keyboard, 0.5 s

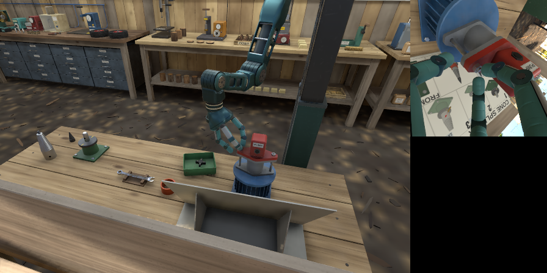R 115 480 650, 58 72 -38, 60 -70 -39, 32, tips 0 -46 153, 11 7 152, -12 7 153. Base. Camera 692, -1 56 83, 100 1 0

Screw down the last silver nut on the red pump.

> f4 s8 q60
